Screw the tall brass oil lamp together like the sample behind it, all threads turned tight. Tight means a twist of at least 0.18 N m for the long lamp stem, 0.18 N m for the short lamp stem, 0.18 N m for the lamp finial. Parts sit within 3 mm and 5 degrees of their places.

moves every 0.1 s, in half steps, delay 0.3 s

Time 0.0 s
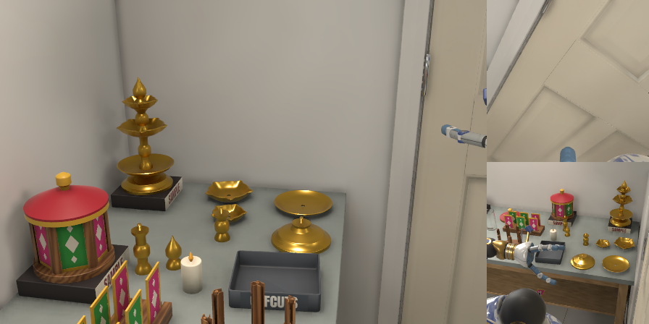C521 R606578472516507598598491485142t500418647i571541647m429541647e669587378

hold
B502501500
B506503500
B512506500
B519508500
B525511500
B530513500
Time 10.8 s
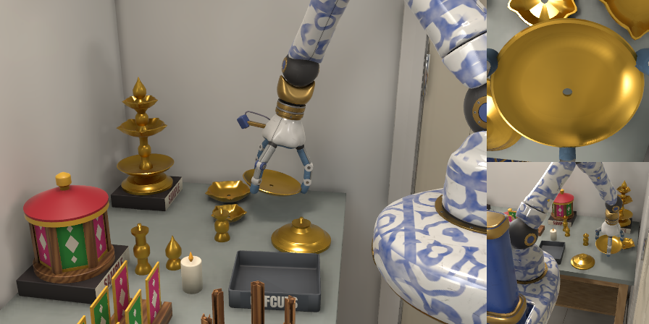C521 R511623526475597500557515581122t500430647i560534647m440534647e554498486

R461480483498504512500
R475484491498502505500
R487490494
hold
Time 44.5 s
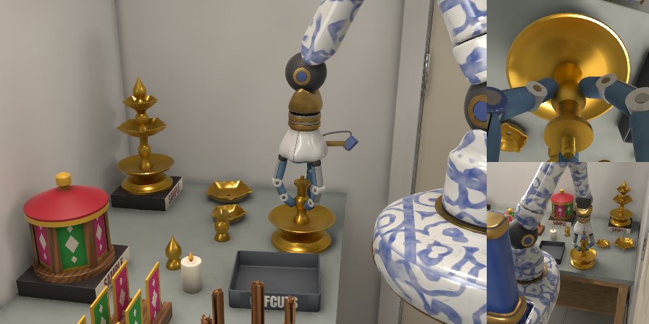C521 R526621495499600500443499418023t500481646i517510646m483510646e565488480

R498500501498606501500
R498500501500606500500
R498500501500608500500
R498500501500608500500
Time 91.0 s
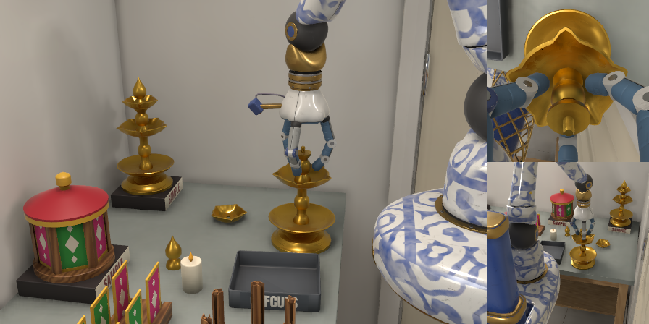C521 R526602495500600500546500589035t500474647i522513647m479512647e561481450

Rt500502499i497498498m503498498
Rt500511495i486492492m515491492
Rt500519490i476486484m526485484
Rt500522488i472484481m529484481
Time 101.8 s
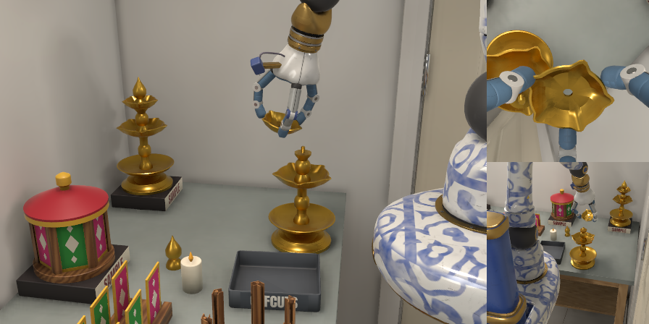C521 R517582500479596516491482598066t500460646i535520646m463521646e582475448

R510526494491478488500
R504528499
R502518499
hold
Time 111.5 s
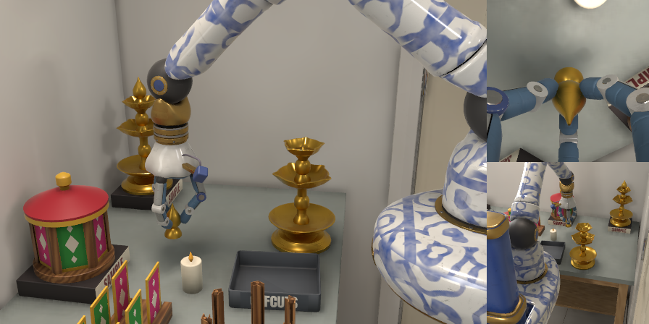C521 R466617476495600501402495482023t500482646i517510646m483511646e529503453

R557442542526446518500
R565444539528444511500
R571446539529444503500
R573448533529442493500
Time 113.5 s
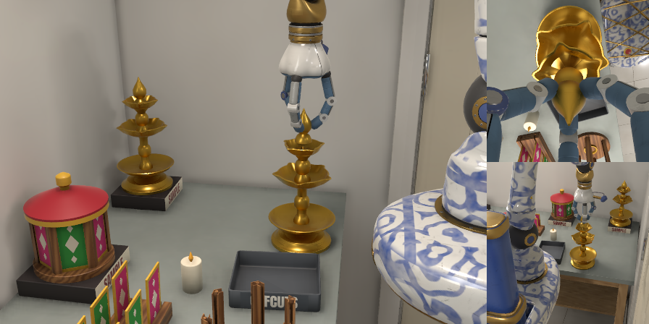C521 R525581496500600500555500416023t500482646i517510646m483511646e580476453

R501514502
R501518502499500503500
R500516500
R500508500500500500500
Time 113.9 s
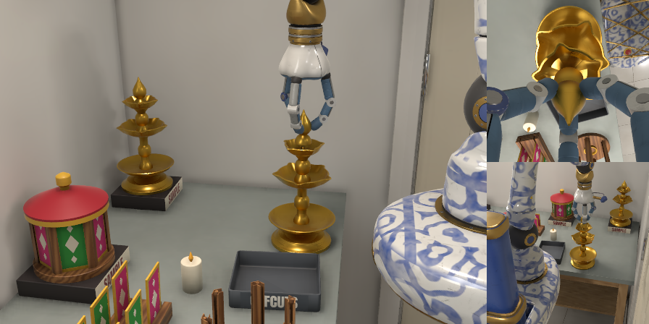C521 R525582496500600500555500416023t500482646i517510646m483511646e579476453

hold
hold
R501504502500526500500
R501504502500554500500
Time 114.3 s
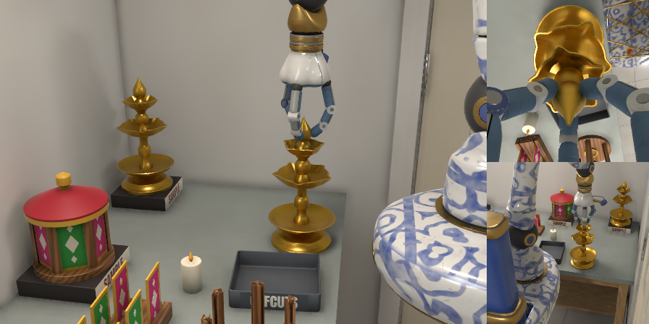C521 R525585496499600499555500416022t500482646i517510645m483511646e578477455

R500504500500580500500t500523488i472482480m528481479
R502504499500602500500
R502502499500612500500
R502502499500614500500
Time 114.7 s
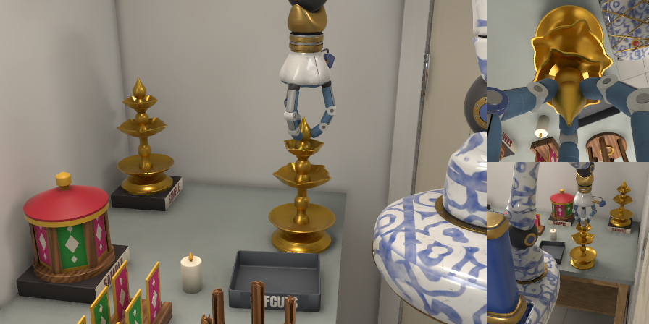C521 R525585496499600500537500407022t500482646i517510645m483511646e578477454

R502504499500614500500
R500504500500612500500
R500502500498612501500
R502502499498614501500
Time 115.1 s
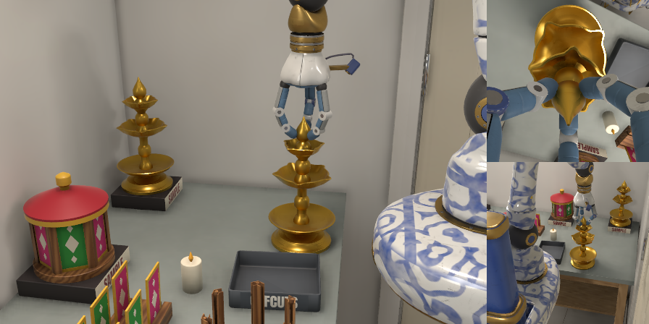C521 R526585496499600501458500409022t500482646i517510646m483511646e579476453

R502502499500614500500
R500502500500612500500
R500502500500612500500
R499502498500614500500
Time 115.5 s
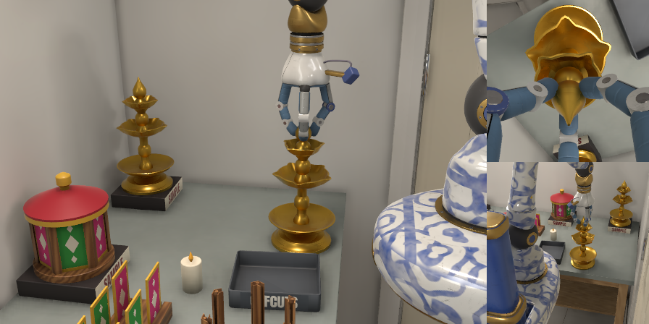C521 R526585495500600501408500462022t500482646i517510646m483511646e578476453

R499502498501614502500
R500502500501614502500
R500502500498614501500
R498502501498612501500
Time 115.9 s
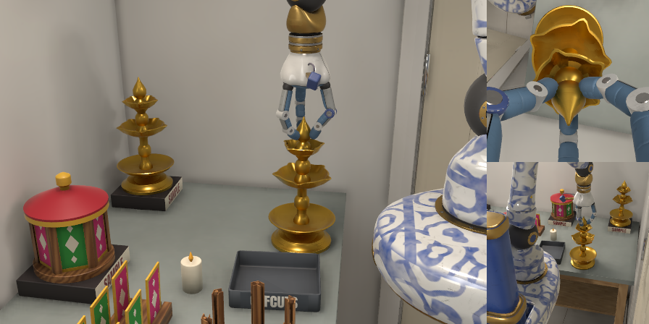C521 R526585495501600501416501554022t500482646i517510646m483510646e577477453

R498502501500612500500
R498502501502612499500
R498502501500614500500
R498502501501614502500
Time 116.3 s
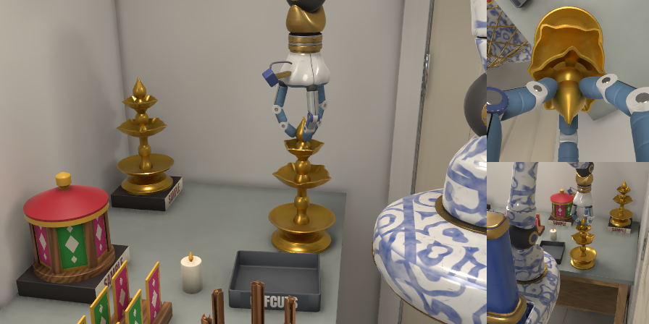C521 R526585495501600499486501599022t500482646i517510646m483510646e577477453

R498502501500612500500
R498502501500612500500
R499502503500614500500
R499502503500614500500
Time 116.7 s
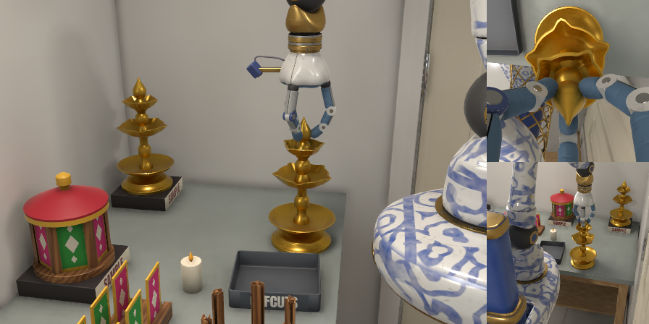C521 R525585495500600499566500575022t500482646i517510646m483510646e576477452

R499502503500612500500
R501502502500604500500
R499502503500566500500
Rt500524487i471484480m527480479
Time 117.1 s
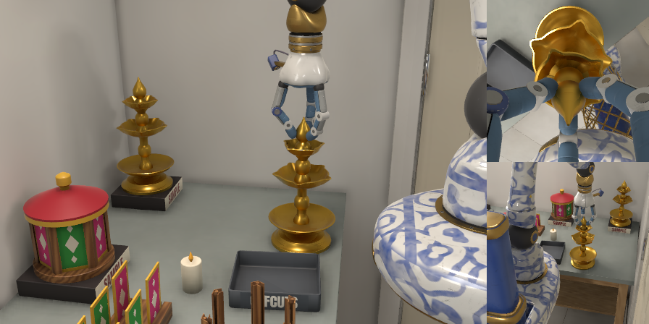C521 R525586495500600499600500499022t500482646i517510645m483510646e576477452

hold
hold
Rt500512494i485491491m515489491
R498502501500498500500t500499500i500499500m501500500
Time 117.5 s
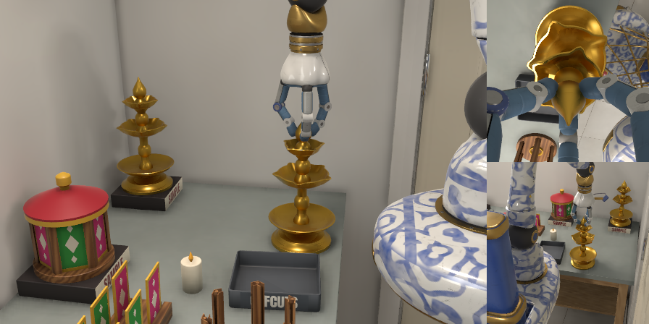C521 R525586496499600499587500451022t500482646i517510645m483510646e576477451

R500502500500494500500i501500500m500501500
R500502500500484500500t500499500i501500500m499501500
R500502500502462499500t500498500i501500500m499501500
R500500500502440499500t500498500i502501500m499501500
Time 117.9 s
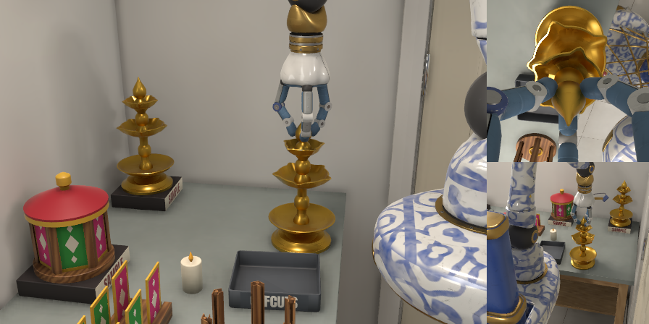C521 R525586496499600499588500452025t500480646i518511646m481511646e576477452

R500496500500416500500t500493500i505502500m496502500
R502496499500398500500i505502500m496502500
R502498499502390499500t500496500m497501500
R500498500502388499500
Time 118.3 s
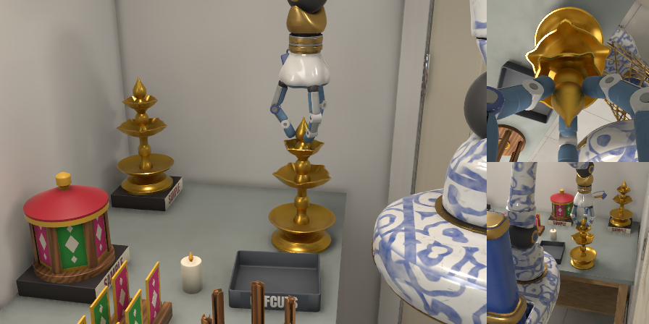C521 R525586496500600500599500486030t500478646i519512646m479512646e576477452

R499500498500388500500
R500500500500388500500
R500500500500388500500
R500500500499388498500
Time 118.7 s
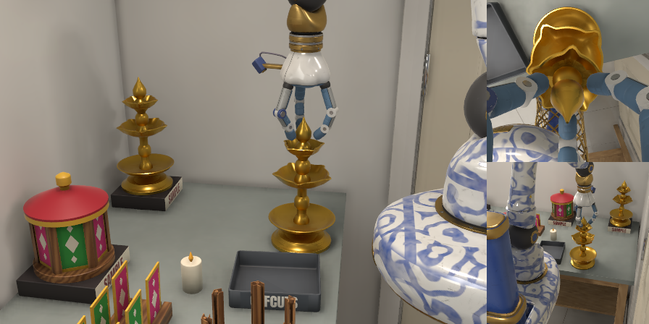C521 R526585496500600500583500556039t500473646i524514646m476514646e577477452

R500500500499388498500
R500500500500388500500
R500500500500388500500
R500500500500388500500
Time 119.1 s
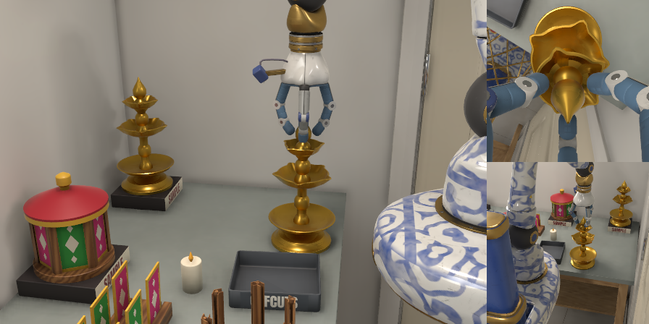C521 R526585495500600500501500600039t500473646i524514646m476514646e577477452

R500500500500390500500
R500498500500388500500
R500498500500388500500
R500500500502388499500
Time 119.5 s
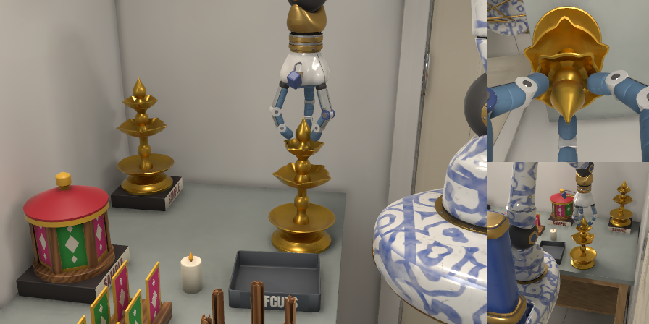C521 R525585495500600500425500566039t500473646i524514646m476514646e577477453

R500500500502388499500
R500500500500388500500
R500500500499390498500
R500500500500390500500
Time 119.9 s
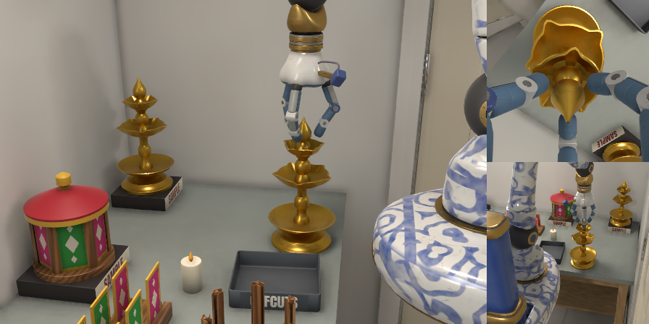C521 R526585495500600500401500485039t500473646i524514646m476514646e578476453

R500500500500388500500
R500500500502388499500
R500500500502388499500
R500500500500388500500
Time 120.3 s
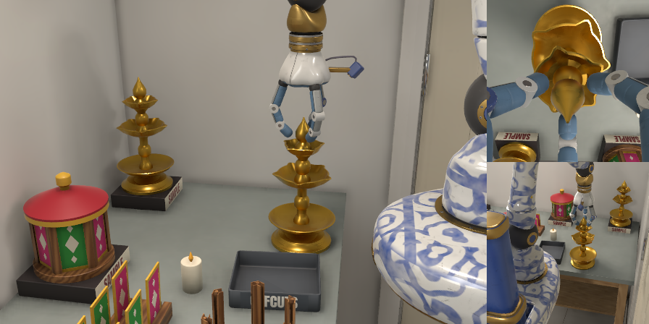C521 R526585495500600500446500416039t500473646i524514646m476514646e578477453

R500500500500388500500
R500500500500396500500
R500498500500436500500
R500498500500478500500
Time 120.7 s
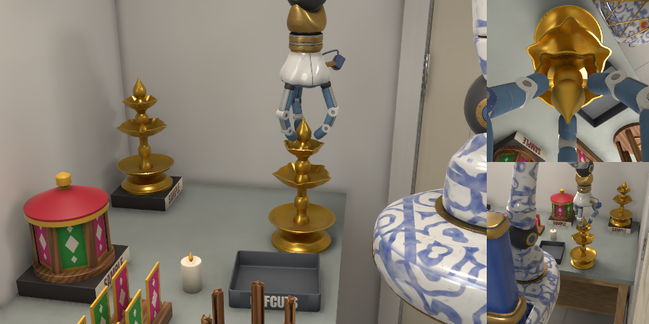C521 R525585495500600500529500404039t500473646i524514646m476514646e578477454

hold
hold
R500500500500502500500t500503500i499499500m502499500
Rt500505500i497498500m504498500
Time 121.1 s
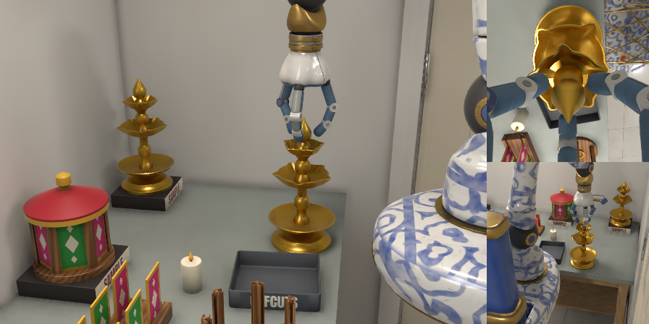C521 R525585495500600500564500423039t500473646i524514646m476514646e578477454

R499500498500504500500m504498500
Rt500505500i497498500m504498500
R500500500500508500500t500505500i497498500m504498500
R500500500500516500500t500499500i497498500m504498500
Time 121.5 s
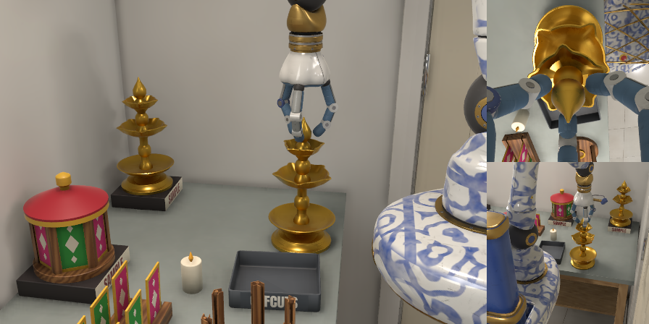C521 R525585495500600500563500422034t500476646i522513646m478512646e578477454

R502500499500536500500i496498500m504498500
R502500499500560500500t500502499i499500500m501499500
R500500500500584500500t500513495i488494494m512493493
R498500501500602500500t500522490i478488486m523486485
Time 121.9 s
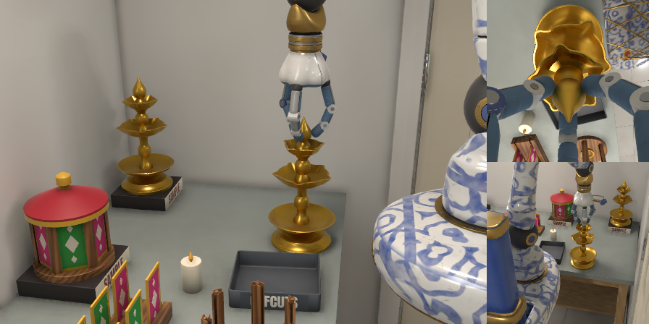C521 R525585495500600500554500416028t500478647i520511646m482510647e578477454

R500500500500610500500t500527486i471483479m530482478
R500500500500610500500t500525486m528482479
R500500500500610500500i472484481
R501498497498612501500
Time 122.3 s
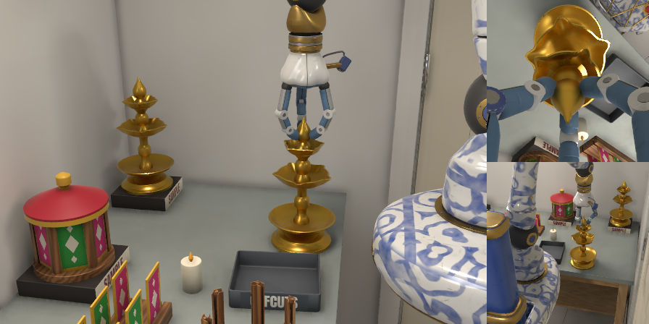C521 R525585495500600500489500401023t500480646i518510645m485510646e578477453

R501498497498612501500
R499500498500610500500
R499500498500610500500
R499498498500610500500
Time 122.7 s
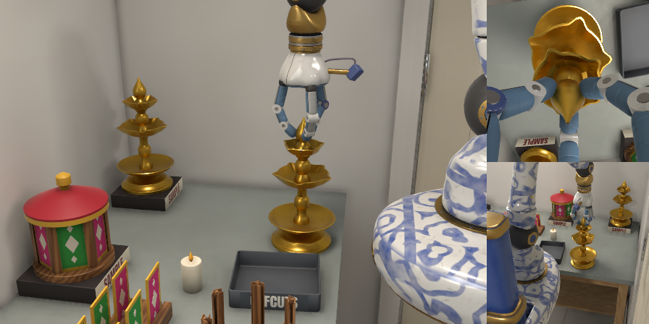C521 R525586495500600500418500443023t500481646i517510645m484510646e578477453

R499498498501610502500
R499500498501610502500
R499500498499612503500
R499498498498612501500
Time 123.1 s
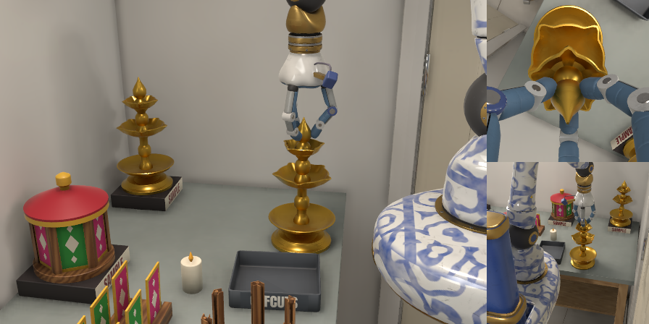C521 R526586495501600500403501523023t500481646i517510645m484510646e577477453

R499498498500610500500
R499500498500610500500
R499498498501610502500
R497498499501610502500
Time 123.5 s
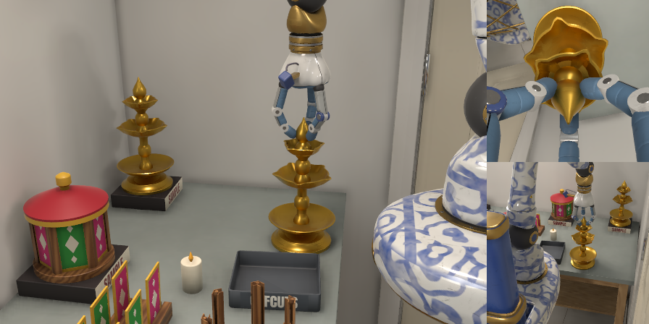C521 R526586495500600500445500583023t500481646i517510645m484511646e577477452

R499498498501610502500
R497498499500612500500
R498500501500612500500
R500498500501610502500
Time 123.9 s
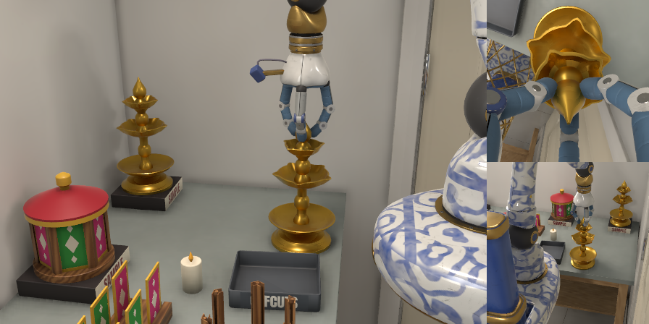C521 R526586495500600500536500593023t500481646i517511645m484511646e576477452

R500498500501610502500
R500500500500610500500
R500498500500612500500
R500498500500604500500
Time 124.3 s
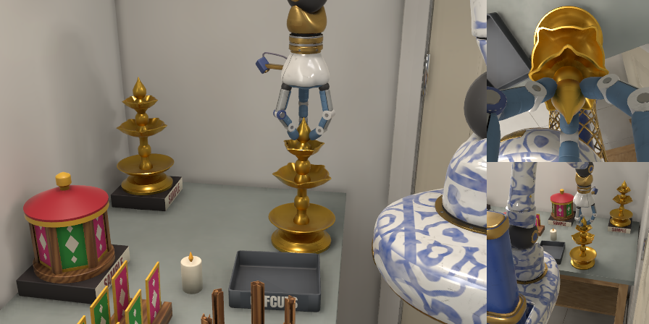C521 R526586495500600500594500534023t500481646i517510645m485511646e576477451

R500500500500564500500
hold
Rt500522488i474486483m526484482
Rt500517492i480489488m521487487
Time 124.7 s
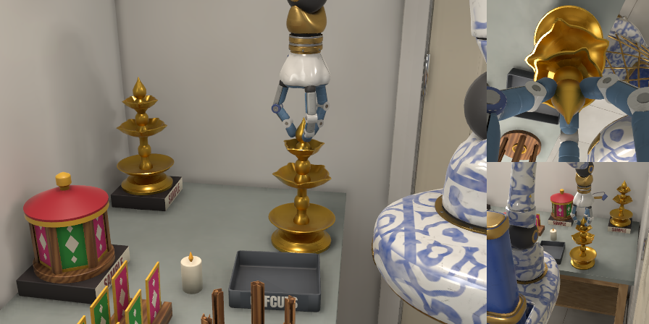C521 R526586495500600500593500463023t500481646i517510645m485511646e575477451

Rt500513494i484492492m516490491
Rt500505499i494497498m506496498
R500498500500498500500t500499500i500499500m499500500
R500500500500492500500i501500500m499500500
R500500500500484500500t500499499i501501499m499501499
R500500500500464500500t500498499i501501499m499501499
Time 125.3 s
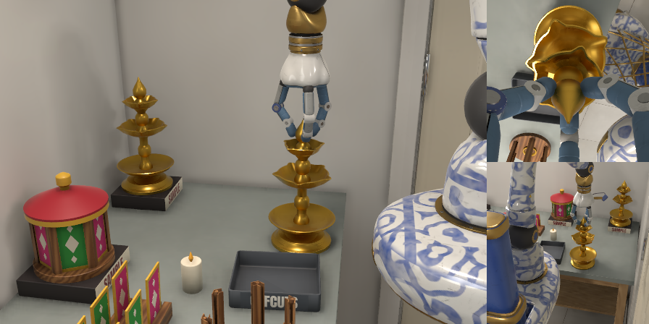C521 R526586495500600500590500455025t500480647i518511646m484511646e575477451

R500500500500440500500t500496500i504502500m495503500
R500500500500416500500t500495500m494502500
R500500500500398500500i503501501m496501501
R500498500500392500500
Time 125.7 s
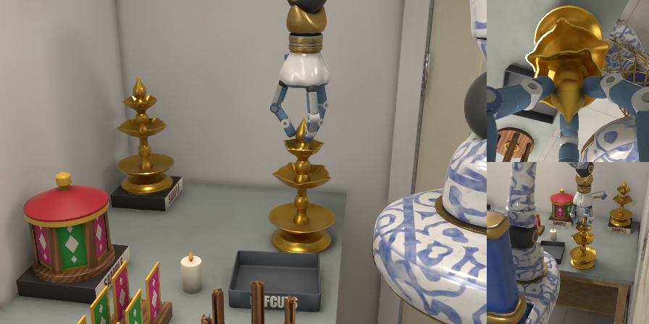C521 R526586495500600500597500476029t500477646i520512645m482512646e576477451

R500498500500390500500t500499501
R500500500500390500500
R500500500500390500500m499500500
R500500500500392500500
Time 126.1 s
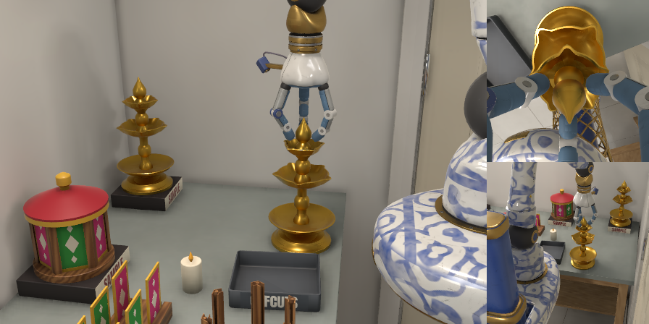C521 R525586495500600500586500550038t500473646i523514646m477514647e576477451

R500500500500392500500
R500500500500390500500
R500500500500390500500
R500500500500390500500
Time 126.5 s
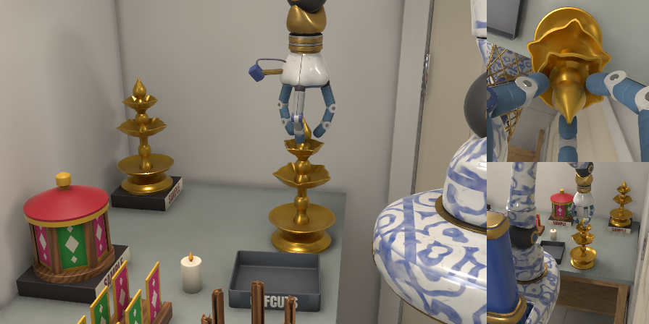C521 R525586495500600500530500595039t500472647i523514646m476514647e576477452

R500500500500390500500
R500500500500390500500
R500498500502392499500
R501498502502390499500
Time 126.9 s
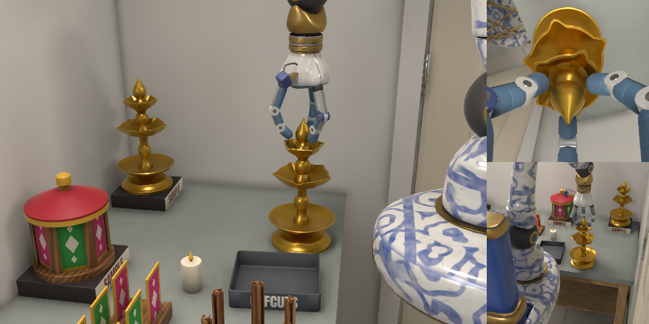C521 R525586495500600500440500580039t500472647i523514646m476514647e577477452

R500500500499390498500
R500500500499390498500
R500500500500390500500
R500500500500390500500
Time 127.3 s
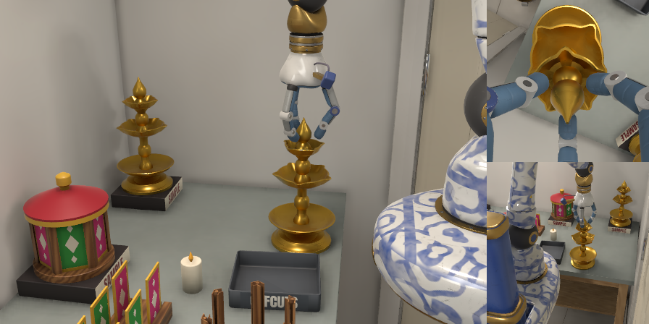C521 R526585495500600500400500508039t500472647i523514646m476514647e577476452

R500500500500390500500
R500500500500392500500
R500500500502392499500
R500500500502390499500
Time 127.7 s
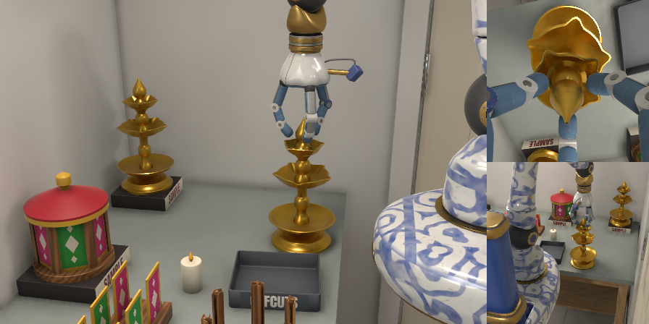C521 R525586495500600500428500431039t500472647i523514646m476514647e577477453

R500498500500390500500
R500498500500390500500
R500500500500398500500
R500500500500438500500
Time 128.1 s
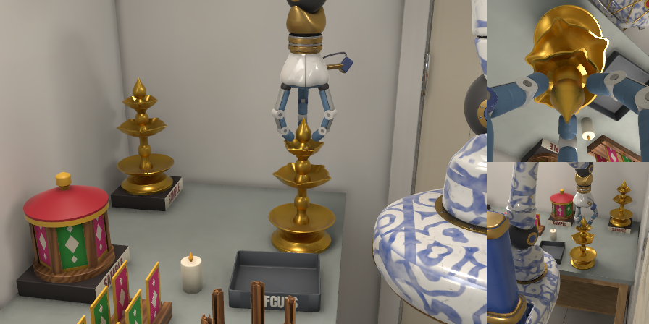C521 R525586495500600500493500400039t500472647i523514646m476514647e578477453

R500500500500478500500
hold
hold
R501500502500502500500t500504500i498499500m503498500
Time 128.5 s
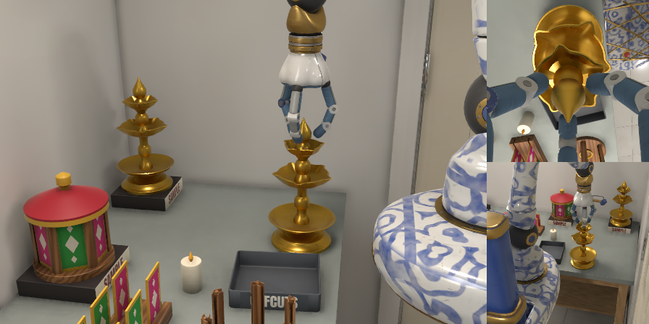C521 R525586495500600500559500419039t500472647i523514646m476514647e578477454

Rt500506500i496498500m505497500
R501500502500504500500t500506500i496498500
Rt500506500i496498500m505497500
R500500500500508500500t500506500i496498500m505497500
